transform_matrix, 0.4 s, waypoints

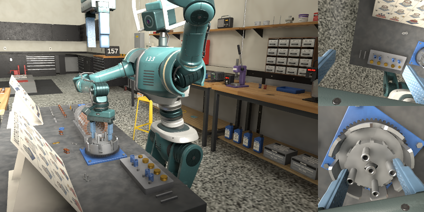R 328 2 965, 1 0 -100, 71 -71 0, 70. L 435 408 1360, 0 0 -100, 0 -100 0, 110. Base. Camera 597 1036 1355, -46 -86 -23, -88 47 1
right matrix: 0.708 0.706 0.005 0.328 0.706 -0.708 -0.001 0.002 0.003 0.005 -1.000 0.965; gripper: 0.070
left matrix: 1.000 0.000 0.000 0.435 0.000 -1.000 0.000 0.408 0.000 0.000 -1.000 1.360; gripper: 0.110
base: 0.000 0.000 0.000

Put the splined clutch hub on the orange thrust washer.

right matrix: 0.708 0.706 0.006 0.328 0.706 -0.708 -0.001 0.002 0.003 0.005 -1.000 0.965; gripper: 0.082
left matrix: 1.000 0.000 0.000 0.435 0.000 -1.000 0.000 0.408 0.000 0.000 -1.000 1.361
